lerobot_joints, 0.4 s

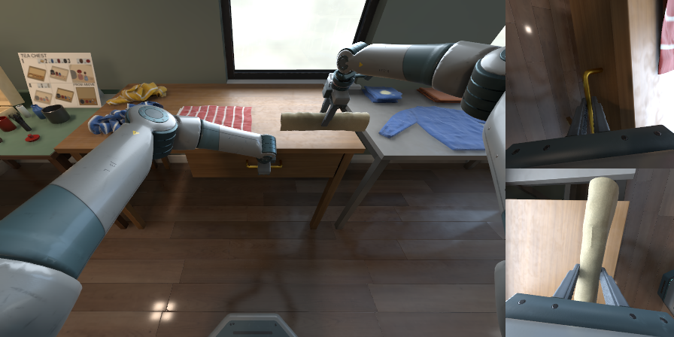R joints 106 29 -117 62 -78 64 -59, 843 -297 916, 31 0 -95, -95 0 -31, 47. L joints 87 3 -116 75 60 -58 -2, 761 -44 709, 50 0 -87, 87 0 50, 12. Torso joints 605. Base. Head 0 45. Camera 139 -2 1332, 70 0 -71, 0 -100 0
{"right_j1.pos": 106.1, "right_j2.pos": 29.3, "right_j3.pos": -117.4, "right_j4.pos": 62.4, "right_j5.pos": -78.2, "right_j6.pos": 64.0, "right_j7.pos": -59.1, "right_grip.pos": 37, "left_j1.pos": 86.9, "left_j2.pos": 3.3, "left_j3.pos": -116.1, "left_j4.pos": 74.8, "left_j5.pos": 59.8, "left_j6.pos": -58.1, "left_j7.pos": -1.7, "left_grip.pos": 9, "t1.pos": 605.0, "forward.pos": 0.0, "left.pos": 0.0, "turn_left.pos": 0.0, "pan.pos": 0.1, "tilt.pos": 45.1}

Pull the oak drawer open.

{"right_j1.pos": 106.5, "right_j2.pos": 29.6, "right_j3.pos": -117.4, "right_j4.pos": 63.3, "right_j5.pos": -78.4, "right_j6.pos": 63.9, "right_j7.pos": -58.5, "right_grip.pos": 29, "left_j1.pos": 87.6, "left_j2.pos": 4.6, "left_j3.pos": -116.4, "left_j4.pos": 81.6, "left_j5.pos": 57.1, "left_j6.pos": -60.7, "left_j7.pos": 3.2, "left_grip.pos": 0, "t1.pos": 605.1, "forward.pos": 0.4, "left.pos": -0.1, "turn_left.pos": 0.0, "pan.pos": 0.1, "tilt.pos": 44.9}
